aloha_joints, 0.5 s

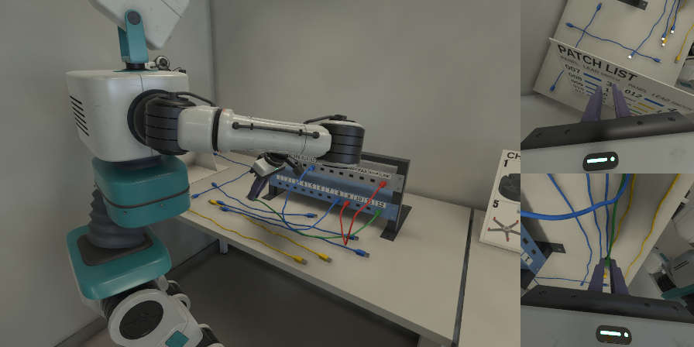R joints 82 41 -98 109 -82 55 -40, 389 -33 97, -10 49 -87, -98 -21 -1, 13. L joints 139 90 -121 87 -76 94 135, 414 525 269, 24 -24 -94, -70 -71 0, 23. Torso joints 344. Base. Camera -152 -754 530, 58 73 -36, 78 -62 0
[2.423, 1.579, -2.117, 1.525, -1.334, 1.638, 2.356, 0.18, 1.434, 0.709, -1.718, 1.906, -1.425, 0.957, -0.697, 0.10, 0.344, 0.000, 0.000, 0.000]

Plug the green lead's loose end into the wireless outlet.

[2.423, 1.578, -2.117, 1.525, -1.335, 1.638, 2.357, 0.18, 1.647, 1.209, -1.687, 2.247, -1.495, 1.004, -0.162, 0.00, 0.344, 0.000, 0.000, 0.000]
